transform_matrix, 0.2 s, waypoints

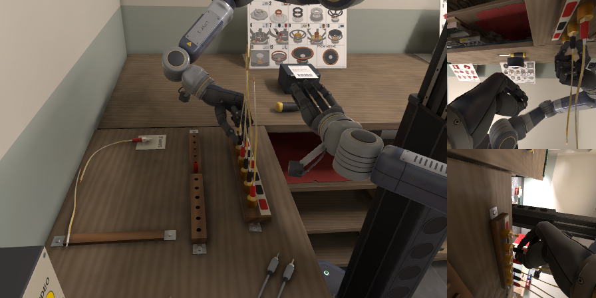R 309 -136 64, -17 77 -62, -98 -22 -1, 1, tips 14 35 124, 16 56 125, 6 44 71, -10 40 63, -21 39 57. L 197 -106 196, 34 -82 46, 48 57 66, 0, tips 15 -41 123, 22 -51 126, 4 -50 125, -12 -51 122, -27 -53 109. Base. Camera 466 543 493, -14 -82 -56, -99 15 3
right matrix: 0.140 -0.976 -0.170 0.309 -0.599 -0.220 0.770 -0.136 -0.788 -0.006 -0.615 0.064; gripper: 0.001; thumb: 0.014 0.035 0.124; index: 0.016 0.056 0.125; middle: 0.006 0.044 0.071; ring: -0.010 0.040 0.063; little: -0.021 0.039 0.057
left matrix: 0.809 0.482 0.336 0.197 0.001 0.571 -0.821 -0.106 -0.588 0.664 0.462 0.196; gripper: 0.000; thumb: 0.015 -0.041 0.123; index: 0.022 -0.051 0.126; middle: 0.004 -0.050 0.125; ring: -0.012 -0.051 0.122; little: -0.027 -0.053 0.109
base: 0.000 0.000 0.000

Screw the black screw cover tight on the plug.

right matrix: -0.135 -0.974 0.180 0.307 -0.601 0.225 0.767 -0.136 -0.788 -0.005 -0.615 0.064; gripper: 0.000; thumb: 0.016 0.043 0.122; index: 0.017 0.049 0.123; middle: 0.006 0.044 0.069; ring: -0.010 0.040 0.061; little: -0.020 0.040 0.054
left matrix: 0.809 0.482 0.337 0.197 0.000 0.573 -0.820 -0.106 -0.588 0.663 0.463 0.196; thumb: 0.015 -0.044 0.123; index: 0.021 -0.048 0.125; middle: 0.005 -0.049 0.124
